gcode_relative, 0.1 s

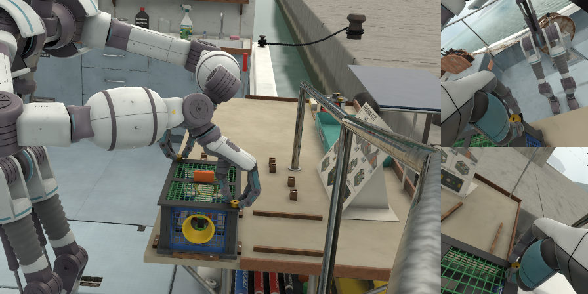R 751 -304 1047, 0 1 -100, 100 6 0, 13, tips 24 42 153, 30 73 153, 6 79 154. L 517 -50 1047, 0 0 -100, 91 42 0, 14, tips 23 -41 152, 31 -76 155, 5 -75 154. Base. Camera 1019 -1632 1659, -22 92 -33, 97 25 6

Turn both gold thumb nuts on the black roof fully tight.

T1 G91 G1 X0.7 Y-0.1 Z0.6 A0.0 B-0.4 C-3.8 S0.2
T1 M100 (thumb) -0.2 -0.4 1.2
T2 G91 G1 X0.2 Y-0.7 Z0.0 A0.4 B0.1 C-1.4 S0.0
